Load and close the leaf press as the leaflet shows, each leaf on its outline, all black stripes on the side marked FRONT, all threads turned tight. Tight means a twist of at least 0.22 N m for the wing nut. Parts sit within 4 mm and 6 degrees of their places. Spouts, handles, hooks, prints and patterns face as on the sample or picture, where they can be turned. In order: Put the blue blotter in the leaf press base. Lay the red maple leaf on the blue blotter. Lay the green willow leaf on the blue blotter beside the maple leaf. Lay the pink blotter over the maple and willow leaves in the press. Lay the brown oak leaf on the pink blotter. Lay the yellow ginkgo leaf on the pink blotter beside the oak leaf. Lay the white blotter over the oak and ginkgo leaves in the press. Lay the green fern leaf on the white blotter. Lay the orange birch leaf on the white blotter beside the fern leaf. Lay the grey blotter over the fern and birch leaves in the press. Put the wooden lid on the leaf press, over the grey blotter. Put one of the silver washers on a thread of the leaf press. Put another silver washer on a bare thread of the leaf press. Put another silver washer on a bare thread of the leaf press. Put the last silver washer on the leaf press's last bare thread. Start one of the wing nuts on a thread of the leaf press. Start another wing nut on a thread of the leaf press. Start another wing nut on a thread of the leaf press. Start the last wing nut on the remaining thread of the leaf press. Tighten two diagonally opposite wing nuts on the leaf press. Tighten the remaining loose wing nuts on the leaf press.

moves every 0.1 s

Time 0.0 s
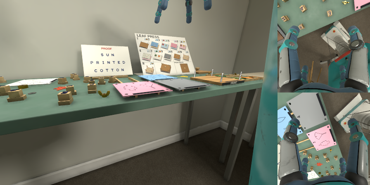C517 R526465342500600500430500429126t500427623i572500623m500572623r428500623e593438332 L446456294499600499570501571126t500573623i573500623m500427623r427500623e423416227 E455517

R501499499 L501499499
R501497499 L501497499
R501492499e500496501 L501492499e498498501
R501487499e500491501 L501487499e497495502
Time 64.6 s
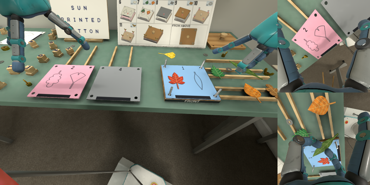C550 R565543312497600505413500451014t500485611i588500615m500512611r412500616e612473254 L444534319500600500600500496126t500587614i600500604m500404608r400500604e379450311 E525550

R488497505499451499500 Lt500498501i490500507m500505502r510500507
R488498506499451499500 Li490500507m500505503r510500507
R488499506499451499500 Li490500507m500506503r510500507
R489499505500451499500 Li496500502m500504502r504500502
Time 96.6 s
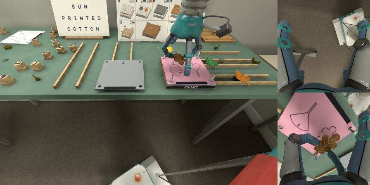C550 R531550336500600499400500497032t500477611i589500614m500522611r408500612e602498321 L398535238500600500561500579126t500586615i586500615m500415615r415500615e367452178 E470550

R500517499
R500511499
R500505500
R500502500
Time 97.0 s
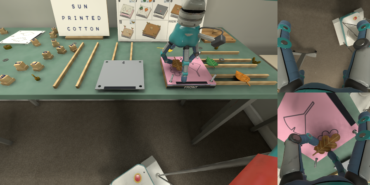C550 R531556336500600500400500499032t500477611i589500614m500522611r408500612e602501320 L398535238500600500561500579126t500586615i586500615m500415615r415500615e367452178 E470550

hold
hold
R501505499
R501511499
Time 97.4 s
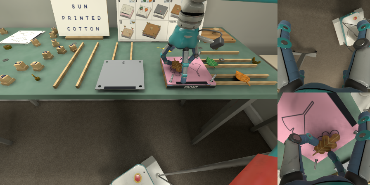C550 R531558336500600500400500499032t500477611i589500614m500522611r408500612e602502319 L398535238500600500561500579126t500586615i586500615m500415615r415500615e367452178 E470550

R500511499500501500500
R500507500
hold
hold
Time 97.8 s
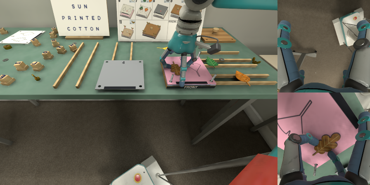C550 R531561336500600500400500500032t500477611i589500614m500522611r408500612e601503318 L398535238500600500561500579126t500586615i586500615m500415615r415500615e367452178 E470550

R500499499
hold
hold
hold
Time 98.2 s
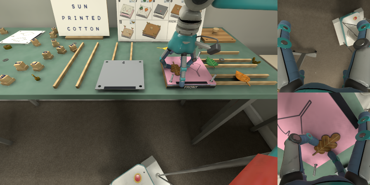C550 R531561336500600500400500500032t500477611i589500614m500522611r408500612e601504318 L398535238500600500561500579126t500586615i586500615m500415615r415500615e367452178 E470550

Rt500501499m500498499
Rt500501500m500499500
Rt500498500m500502500
Rt500497500m500503500
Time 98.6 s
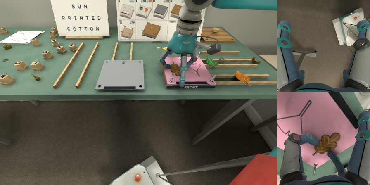C550 R531561336500600500400500500032t500477611i589500614m500522611r408500612e601504318 L398535238500600500561500579126t500586615i586500615m500415615r415500615e367452178 E470550

Rt500495500m500505500
Rt500495500i504500497m500507500r498500498
Ri505500496m500505500r497500497
Ri506500496
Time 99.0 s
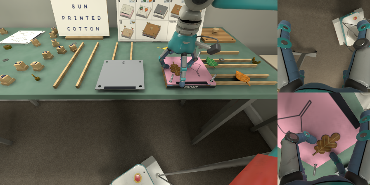C550 R531561336500600500400500500045t500471611i592500612m500529611r408500612e601504318 L398535238500600500561500579126t500586615i586500615m500415615r415500615e367452178 E470550

Ri504500497
Ri503500498r498500498
Ri501500499r496500496
Ri502500498
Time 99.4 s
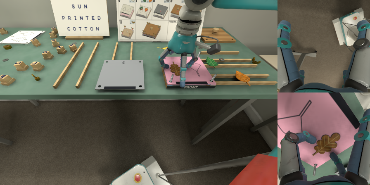C550 R531561336500600500400500500046t500470611i595500610m500529611r409500613e601504318 L398535238500600500561500579126t500586615i586500615m500415615r415500615e367452178 E470550

hold
R500493500t500507500m500491500
R500484500t500510500m500488500
R500471501500498500500t500511500m500488500
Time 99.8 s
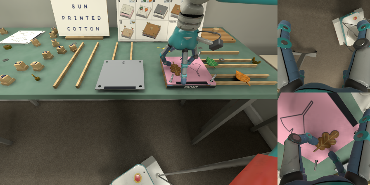C550 R531557336500600500400500500031t500477612i595500610m500522612r408500612e601502319 L398535238500600500561500579126t500586615i586500615m500415615r415500615e367452178 E470550

R499459504500496500500m500494500
R497462519500485500500t500501499i500500499m500498498r497500497
R493476539499468500500t500500499i502500498m500497500r496500496
R490489554499456500500t500503500i502500498m500496500
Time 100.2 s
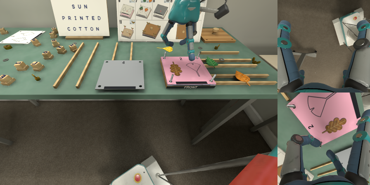C550 R528544348500600499406500467023t500481611i593500611m500517611r408500612e599494325 L398535238500600500561500579126t500586615i586500615m500415615r415500615e367452178 E470550

R489496558500451500500
R490499558501451500500t500504500
R490501557500452500500t500501499i502500498m500497498r496500497
R491510551500456500500t500502500i503500498m500499500r496500496
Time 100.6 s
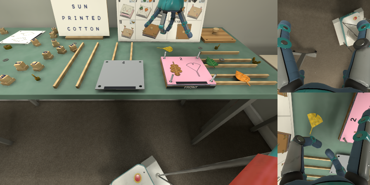C550 R523544373500600499450499413015t500485611i594500611m500513611r407500611e586489332 L398535238500600500561500579126t500586615i586500615m500415615r415500615e367452178 E470550

R493526540501465500500t500501499i502500498m500497498r497500497
R496535526501477499500i500500499m500498499r501500500
R499533512501489499500t500501501i502500498m500501501r498500499
R499524503501496500500t500500501
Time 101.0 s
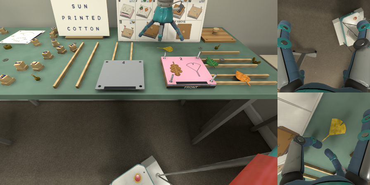C550 R521558382501600499477499403013t500486611i595500609m500512610r405500609e575492334 L398535238500600500561500579126t500586615i586500615m500415615r415500615e367452178 E470550

R501514499
R501507499
hold
R500501499
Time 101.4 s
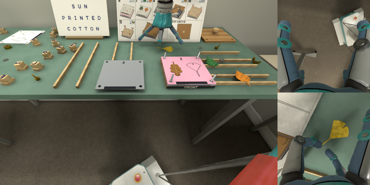C550 R521561382500600500477500403015t500486611i597500608m500514611r404500608e574494333 L398535238500600500561500579126t500586615i586500615m500415615r415500615e367452178 E470550

hold
R500499499
hold
hold
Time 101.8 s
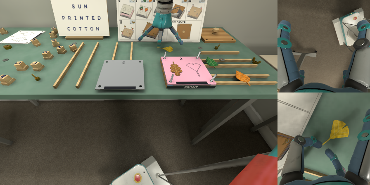C550 R521561382500600500477500403015t500486611i597500608m500514611r404500608e573494333 L398535238500600500561500579126t500586615i586500615m500415615r415500615e367452178 E470550

R499504498
R498510496
R499512496
R500509499
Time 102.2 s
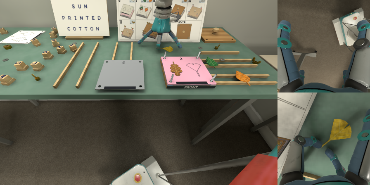C550 R521566381500600499477500403015t500486611i597500608m500514611r404500608e573496333 L398535238500600500561500579126t500586615i586500615m500415615r415500615e367452178 E470550

R501504500
hold
hold
hold
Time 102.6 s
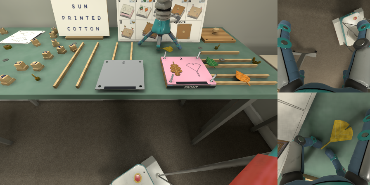C550 R521566381500600500477500403015t500486611i597500608m500514611r404500608e572496332 L398535238500600500561500579126t500586615i586500615m500415615r415500615e367452178 E470550

hold
hold
R500499499
Rt500505500m500495500
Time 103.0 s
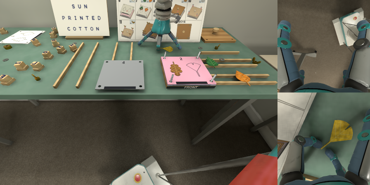C550 R521567381500600500477500403014t500486611i597500608m500514611r404500608e572496332 L398535238500600500561500579126t500586615i586500615m500415615r415500615e367452178 E470550

hold
Rt500505500m500495500
R501499500t500505500m500494500
Rt500505500m500495500
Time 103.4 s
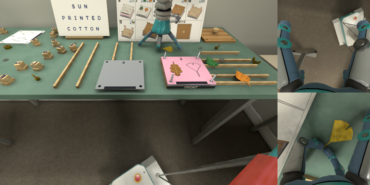C550 R521567381500600500477500403004t500492611i597500608m500509611r404500608e572496332 L398535238500600500561500579126t500586615i586500615m500415615r415500615e367452178 E470550

Rt500505500m500495500
R500500499t500502499i499500501m500497498r501500501
Rt500503497i495500504m500495496r504500504
R500501499500499500500r505500504
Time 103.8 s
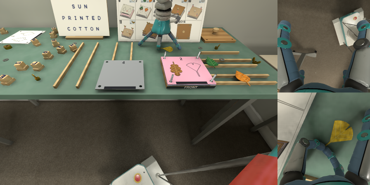C550 R521567381500600500477500403000t500494611i595500610m500506611r405500610e572496332 L398535238500600500561500579126t500586615i586500615m500415615r415500615e367452178 E470550

Rt500504498i495500504r505500504
Ri495500504r505500504
Ri495500504r505500504
Rt500503498i495500504m500494497r505500504
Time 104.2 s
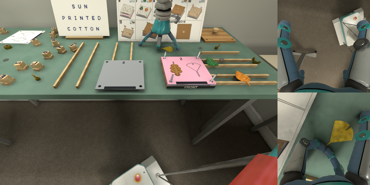C550 R521567381500600500478500403000t500495611i590500613m500506611r408500612e572496332 L398535238500600500561500579126t500586615i586500615m500415615r415500615e367452178 E470550

R501500499i494500504r505500504
hold
hold
R501493500i494500504m500494496r503500503
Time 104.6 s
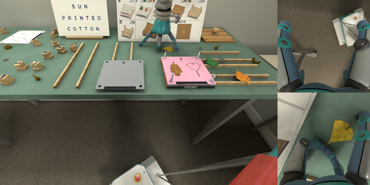C550 R521566381500600500478500403000t500494612i589500614m500506612r408500613e572496332 L398535238500600500561500579126t500586615i586500615m500415615r415500615e367452178 E470550

R501484499
R500473499
R501464496500497500500
R506459487500488500500
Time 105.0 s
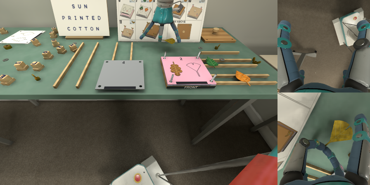C550 R521554380500600500482500402000t500494612i584500618m500506612r413500616e576492334 L398535238500600500561500579126t500586615i586500615m500415615r415500615e367452178 E470550

R512459476500478500500
R519470463499466499500 L501498499
R523485453499457498500
R525494449499453499500
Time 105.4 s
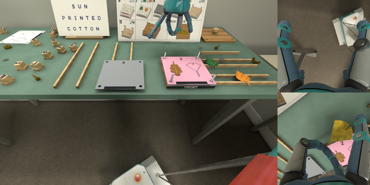C550 R528544366502600501526500403000t500494612i583500618m500506612r413500616e592485332 L398534238500600500561500579126t500586615i586500615m500415615r415500615e367452178 E470550

R525497448499452499500
R525499449500453499500
R525499449500452499500
R525499449500452499500
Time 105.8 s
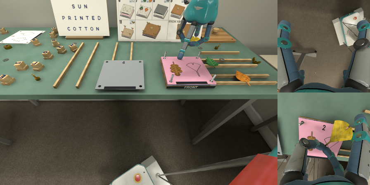C550 R540544345502600503583500445000t500494612i583500618m500506612r413500616e608478325 L398534238500600500561500579126t500586615i586500615m500415615r415500615e367452178 E470550

R524501451500455500500
R519512460499464500500
R514522472499474500500
R507525486500486500500
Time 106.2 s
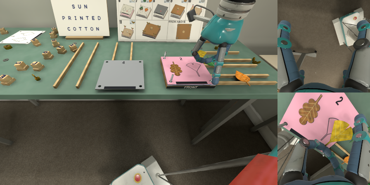C550 R549551327500600504600500499000t500494612i583500618m500506612r413500616e617474318 L398534238500600500561500579126t500586615i586500615m500415615r415500615e367452178 E470550

R502522496
R500515499
R500507500500500500500
R500503500
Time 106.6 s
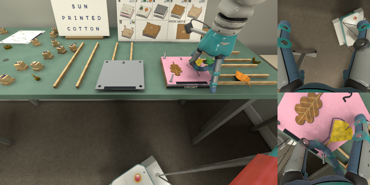C550 R549556327500600505600500501000t500494612i583500618m500506612r413500616e617478318 L398534238500600500561500579126t500586615i586500615m500415615r415500615e367452178 E470550

hold
hold
hold
R501505501
R502510501500499500500
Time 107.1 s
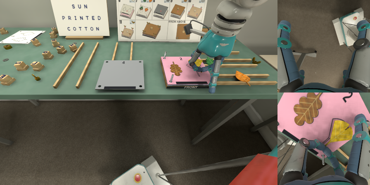C550 R549557327500600505600500501000t500494612i583500618m500506612r413500616e617479318 L398534238500600500561500579126t500586615i586500615m500415615r415500615e367452178 E470550

R501510500
R500506500
R500503500
hold
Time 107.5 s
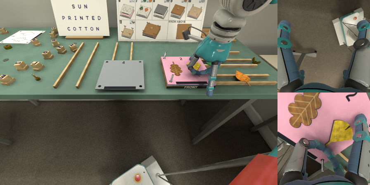C550 R549561328500600505600500501000t500494612i584500618m500506612r413500616e617481317 L398534238500600500561500579126t500586615i586500615m500415615r415500615e367452178 E470550

hold
Rt500502498m500495496r499500499
Rt500501500m500498499
Rt500499500i501500500m500501500r499500500
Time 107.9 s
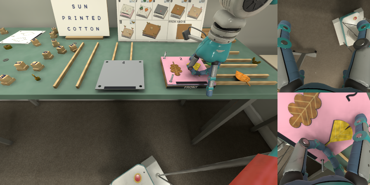C550 R549561328500600505600500501000t500494612i584500618m500506612r414500617e617481317 L398534238500600500561500579126t500586615i586500615m500415615r415500615e367452178 E470550

Rt500498500i500500501m500503500r499500499
Rt500496500m500504500
Rt500495500i500500499m500505500
Rt500492500i503500498m500507500r495500496
